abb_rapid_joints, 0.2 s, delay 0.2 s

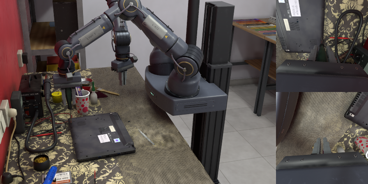R joints 3 44 46 126 -60 56 -35, 304 -37 122, 0 0 -100, 83 55 0, 8. L joints -33 59 -52 74 25 62 77, 574 178 146, 0 0 -100, 100 0 0, 26. Torso joints 498. Base. Camera 588 1452 747, -22 -89 -41, -97 23 1
T_ROB_R: MoveAbsJ [2.7,44.3,46.1,125.9,-60.4,55.7,-35.0], vmax, fine, tool0;
T_ROB_R: g_MoveTo 7.7;
T_ROB_L: MoveAbsJ [-32.7,58.8,-52.2,74.4,25.4,62.4,77.1], vmax, fine, tool0;
T_ROB_L: g_MoveTo 26.2;
Set_torso [497.5];
Set_base [0.0,0.0,0.0];

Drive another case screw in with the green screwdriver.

T_ROB_R: g_MoveTo 8.8;
T_ROB_L: MoveAbsJ [-31.9,59.9,-51.5,74.9,25.9,60.6,76.6], vmax, fine, tool0;
T_ROB_L: g_MoveTo 0.0;
Set_base [-0.1,0.0,0.0];
